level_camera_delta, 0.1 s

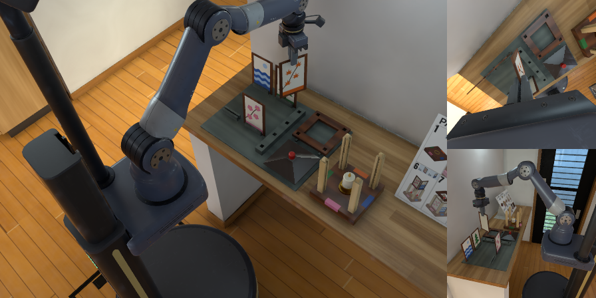R 121 1016 1174, 0 100 -3, 37 -3 -93, 3. Base. Camera 1298, -8 78 63, 99 11 0

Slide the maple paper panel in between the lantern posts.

R550481473501461499497 B500500500
